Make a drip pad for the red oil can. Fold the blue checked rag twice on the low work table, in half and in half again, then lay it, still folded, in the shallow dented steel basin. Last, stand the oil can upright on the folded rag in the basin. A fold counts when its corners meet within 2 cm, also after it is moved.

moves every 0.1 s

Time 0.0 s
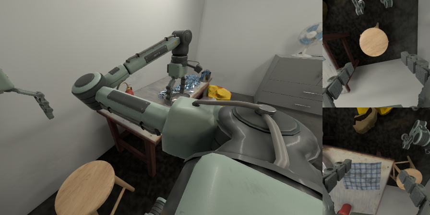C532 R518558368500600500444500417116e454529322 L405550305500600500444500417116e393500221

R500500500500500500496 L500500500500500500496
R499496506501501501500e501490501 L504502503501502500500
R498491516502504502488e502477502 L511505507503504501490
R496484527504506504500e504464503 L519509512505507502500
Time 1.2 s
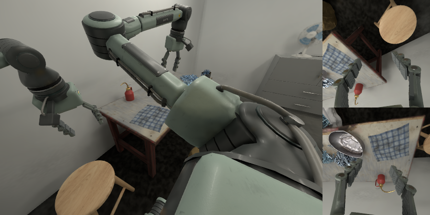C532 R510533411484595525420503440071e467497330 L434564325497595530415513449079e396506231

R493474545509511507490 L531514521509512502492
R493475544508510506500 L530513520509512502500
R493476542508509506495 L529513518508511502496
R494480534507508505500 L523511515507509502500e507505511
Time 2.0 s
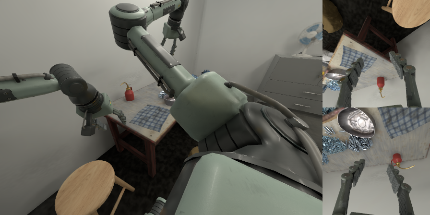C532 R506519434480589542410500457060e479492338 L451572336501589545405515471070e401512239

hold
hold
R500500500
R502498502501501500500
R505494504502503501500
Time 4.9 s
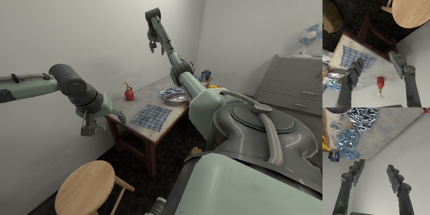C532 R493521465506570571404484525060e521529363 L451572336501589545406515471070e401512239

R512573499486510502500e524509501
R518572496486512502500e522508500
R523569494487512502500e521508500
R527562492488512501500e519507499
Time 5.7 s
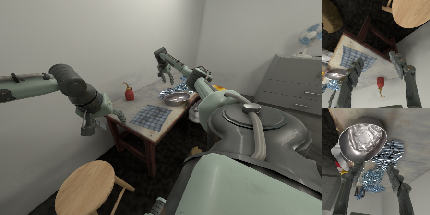C532 R513570460525588541420495560060e539535362 L451572336501589545406515471070e400512239

R522527490494509500500e509503498
R518520492496507500500e508501499
R512514494497505500500e505501499
R507508497498503499500e500501500
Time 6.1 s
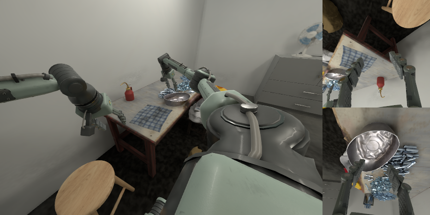C532 R522580456529590531428499569060e542536362 L451572336501589545406515471070e400512239

Re499499500
hold
hold
R500500500
R500500499500500501497 L501500501500500500497
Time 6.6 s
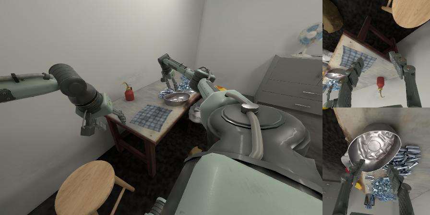C532 R522581456530590531428500570060e542536362 L451572336501589545406515471070e401512239

R500503494499498501500 L507504505502503500500
R499506489498496501493 L516509510504506501491
R498509482497494502500 L525515516507510502500
R499511477496493503488 L532518521509513503488
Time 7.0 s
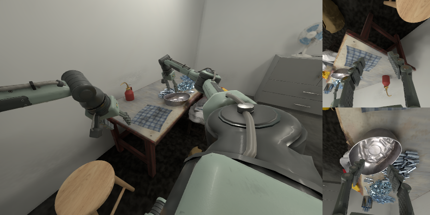C532 R522583451527591530424500565058e549537360 L457575340504587550403515481061e403515243

R499513474495492503500 L536520523510514503500e514514518
R498514473495491503495 L537520524511514503493e516513518
R498513473495491503500 L537520523511514503500
R498513473494491504496 L537520523511515503492
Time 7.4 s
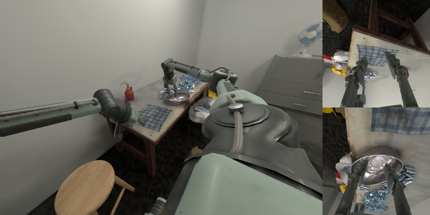C532 R521588439519594528416501555044e562535356 L473583350511579561401512503049e410521251

R498513473494491504500 L538520523511515503500
R498513473495491503495 L537521524511515503493
R498513475495492503500e510493495 L535520523510514503500e522519516
R498512476495493503500e514488492 L533518521510513503497e522516514
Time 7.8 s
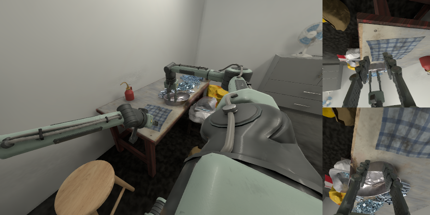C532 R520593428512597523410501544035e571530352 L489592361522570568404505526036e419531258

R499509481496494503500 L526514516508510502500
R500505487497496502500 L517509510505507501500
R499504494498498501500 L509505505
L503501502501501500500
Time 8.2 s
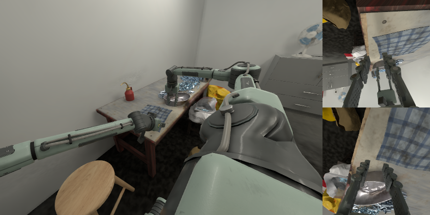C532 R520597422507598519407500538035e575528350 L497598366529565571407500537034e424536262

R500500500
hold
R500501500 L500502500
R500510500 L499511500e500514498
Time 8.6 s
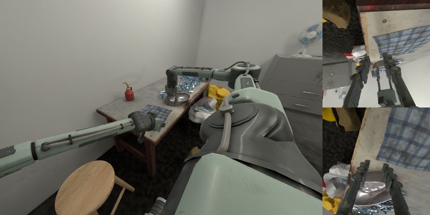C532 R520597422507598519407499538035e575528350 L497598366529564571407500537034e424536262

R499521500 L498521500e500527496
R499526500 L498525500500501500500
R500524500 L499523501
R500518501 L499519500
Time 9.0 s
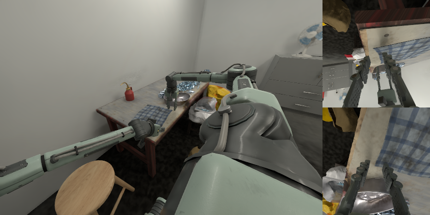C532 R520607422507598519407500538035e573530351 L497607366529564571408500538034e425546261

R500515501500501500490 L500515500500500500492e502516497
R498509501 L498509501
R497505501500500500482 L496507501499500500483
R496505501 L495507502
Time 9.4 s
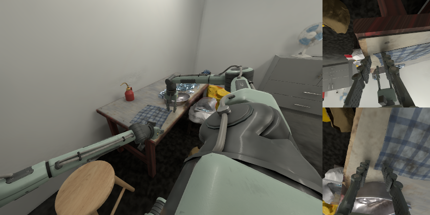C532 R519610423507598519408499538034e572531352 L496610367529563571408500538024e425550260

R495506502500500500475 L496507501499500500485
R496506502 L497507501
R497505502499500499495 L497507502498500500494
R496506502 L496507502
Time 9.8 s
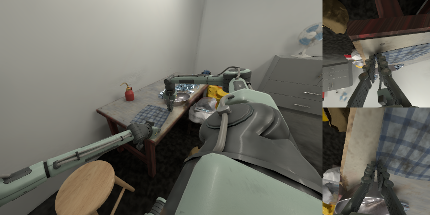C532 R517611424507598520408499538003e571532352 L494610368529563572408499538003e425549260

R496506502 L497507502
L497507502498499500495
L497507501
hold
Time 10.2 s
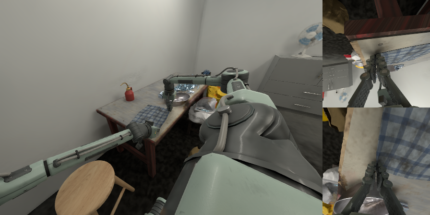C532 R516611424507598519408499538003e569533353 L493610369530563571408500538001e425549260

hold
R496495499 L496497499
R494484498 L493486498
R492470498 L492470498499498500500
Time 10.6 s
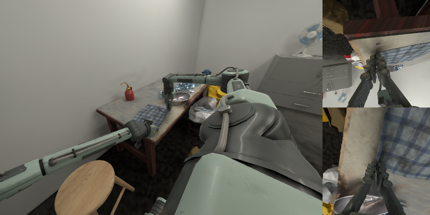C532 R515608423507598519408500538003e570533352 L492608368529564571407500538001e423547259

R489462497499500501500 L490462496499496500500e488476497
R487466496497500501500 L487465495498492501500e491475499
R486473496496500501500 L487472496497489501500
R489481497496500501500 L490480497497490501500
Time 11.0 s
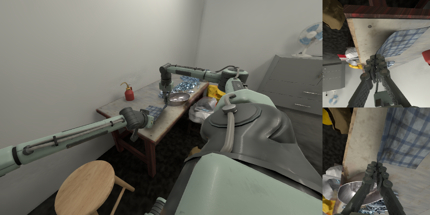C532 R509593421506599515408500538003e567533354 L487593366520567572404500527001e419537258

R493487498497500501500 L493486498498493501500
R496494499 L497494498
L499499499500499500500
hold
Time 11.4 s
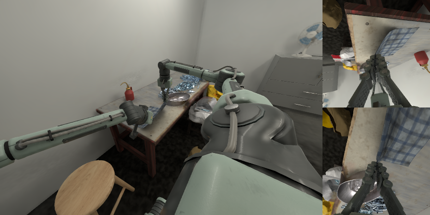C532 R507589421505599513408500538003e566533354 L485589365515568572402500521001e419535258

hold
hold
hold
R493497503500502500500 L489497505
R485494507500505500500e484503507 L478494510
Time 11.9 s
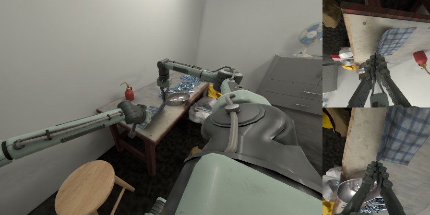C532 R505588422505599513408500540003e564534355 L481588367515568572402500521001e419535258

R476496511500506500500e472507511 L467496516
R469502515500506500500 L461502519
R465515518500504500500 L459514520
R464523519 L462523519
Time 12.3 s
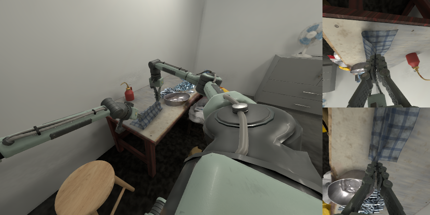C532 R492592429506599511412500547003e549539360 L465592375516568571402500521001e416536256

R469527516 L469527517e505515502
R475528513 L475528513
R482525510 L483526509
R487522507 L488523506
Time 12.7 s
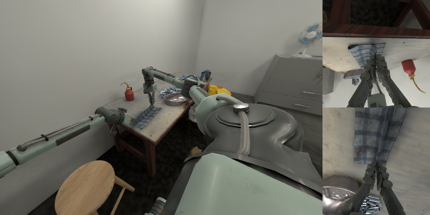C532 R481603434506599511412500547003e533544361 L455604380516568571402500521001e419544257

R491519506 L492519505
R493516504501500500515 L494516504500499500516
L496508501
R499501500501500500527 L498500499500500501528
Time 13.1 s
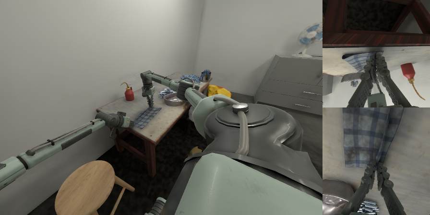C532 R479608435506599512412500547010e528546361 L453609381515568572402500521001e421548257

R500497500 L499498499
R500498500 L500498500500500500500
hold
hold
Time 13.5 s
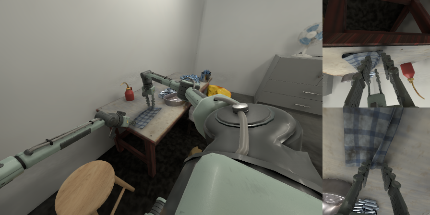C532 R479608435506599513412499547030e529546361 L453608381515568572402500521030e420547257

hold
hold
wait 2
R500491500500497500500 L499490497
R501482500501493499500 L498479493500500500504e488484496
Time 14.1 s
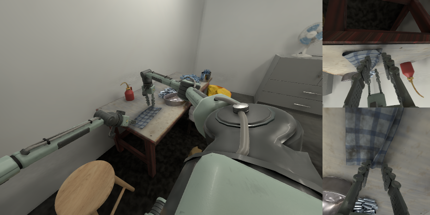C532 R479605435506599513410499544030e530546361 L452605380515568572402500521030e419547256

R503481500502489499500 L497477488
R504488500501486500500 L497483485500500500510
R504494500501483500500 L497489483
R504496500501482500503 L498492482500500500511
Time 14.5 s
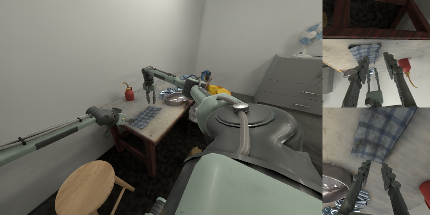C532 R481600435503599517403499522030e535544361 L451598373515568572402500520041e412540252

R504497500501483501500 L498494482
R504498500501483501500 L498495482500500499506
R504499499501482500500 L498496481
R504499499501482500500 L499496481500501500507e486493486
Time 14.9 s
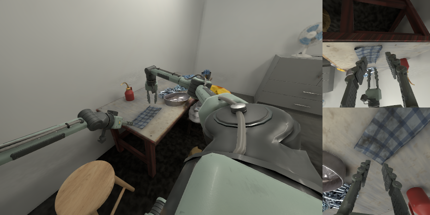C532 R482600435498598518400499495033e541543361 L450596365515567572402500520051e405539246

R505499499501483501500e514494499 L499495481
R505499500501483501500 L498495481500500500506
R505499500501482500500 L498496481
R505500499501482500503 L499496481499500500506
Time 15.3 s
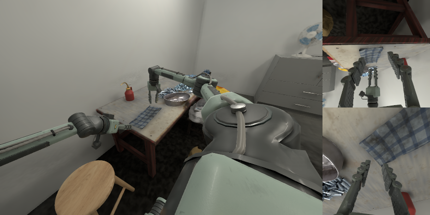C532 R485599435492598518405498469033e546541360 L450594356515567572402500520062e399537240

R505499499501483501500 L499495481
R505498500501483501500 L498495482500500500507
R505499499501482500500 L498495482
R505499499501482500500 L499495481500500500506
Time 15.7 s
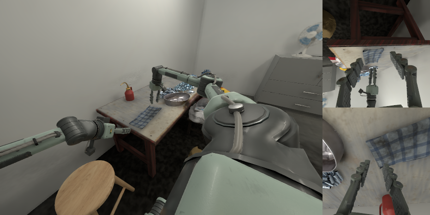C532 R487599434487598517415498447036e550541359 L449592349515567572402500520073e395536234

R504499499501483500500 L498495481
R505499500501483501500 L498496481500501500506
R505499500501482501500 L498496481e492495486
R505499499501482500503 L499496481500500499506e493495487
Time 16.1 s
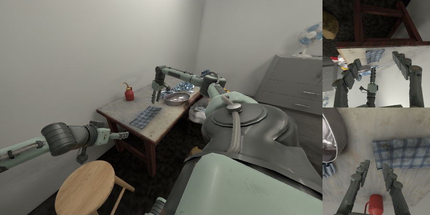C532 R489598434481597514435499424036e553540359 L448589339515567573402500521084e391535227

R504500499501484500500 L498496482
R505500499501485500500 L498497484500500500503
R504499500501488500500 L499496488
R502499500501493500500 L500498492
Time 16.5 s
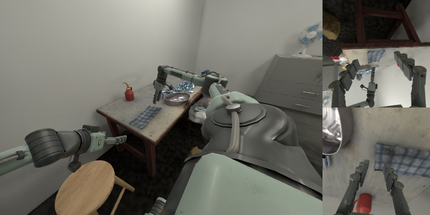C532 R491598434479597512452500413039e554540358 L448587333515567573402500521090e388534221

R501500500500497500500
L500500499
hold
hold
R499510501500500499500
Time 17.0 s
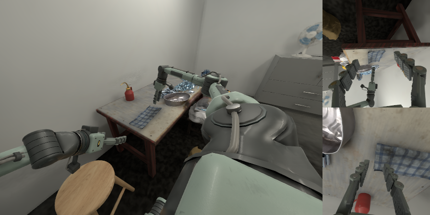C532 R491598434478597511453500412039e554540358 L448587332515567573402500521090e388534220

R498521502499499498500
R498524503
R499521503499500499500
R500517501
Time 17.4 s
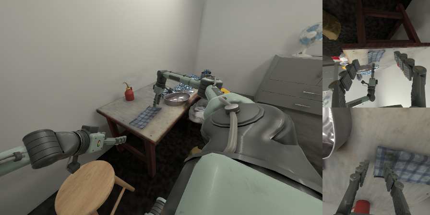C532 R490607435480598509454499411039e550543359 L448587332515567573402500521090e388534220

R499514500500500499490
R500508498
R498503496500500500480
R498504495
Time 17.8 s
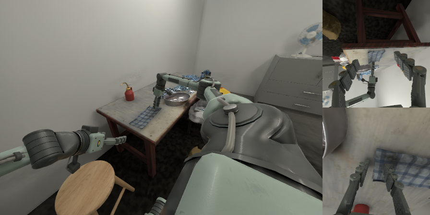C532 R490610434481598509454499411038e550544359 L448587332515567573402500521090e388534221

R498503495500500499471
R498504495
R498504495501500500490
R498504496501500500495
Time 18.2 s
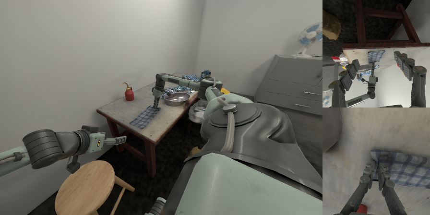C532 R488610432481598510454500411010e552544359 L448587332515567573402500521090e388534221

R498505495500500500495
R498504496499500499495
hold
hold
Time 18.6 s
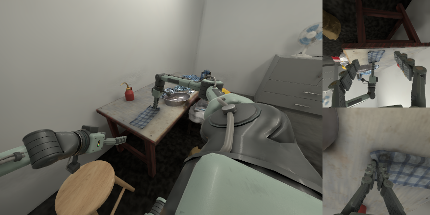C532 R488610431481598510453500412004e552544359 L448587332515567573402500521090e388534221

R500504499500500500500
hold
hold
R498494497500500500490 L492496492497500500500
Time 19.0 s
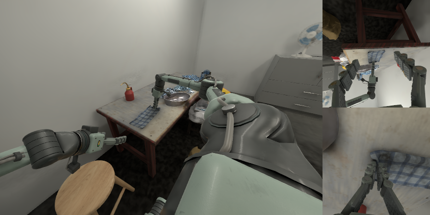C532 R488610431481598510453500412004e552544359 L448587332515567573402500521090e388534221

R497482493 L484491483494499501500
R494468488 L476485474491499502500
R491461483500500499500 L470483467488498502500
R487463476502499498500 L467481464487498502500e494465471
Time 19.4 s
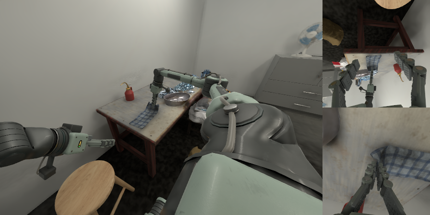C532 R485599426481598511453501412003e555540358 L438582321512576564402501519090e385523211

R485467470505499497500 L467481463486498503500e496469472
R483470466506500497500 L467480463486498503500e498474473
R481474464506500497500 L467481463486499502500e499478473
R480485463508500496500 L468481465486499502500
